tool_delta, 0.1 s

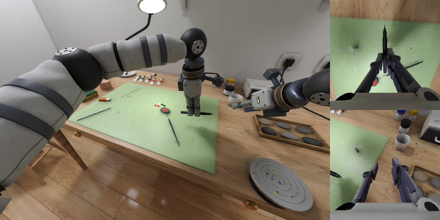R 293 246 358, -3 68 73, 100 0 5, 36. L 112 264 355, 18 98 10, -27 15 -95, 10. Camera 343, 0 59 81, 100 0 0

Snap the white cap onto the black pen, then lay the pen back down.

R505476510500500500500 L494537466497515487490
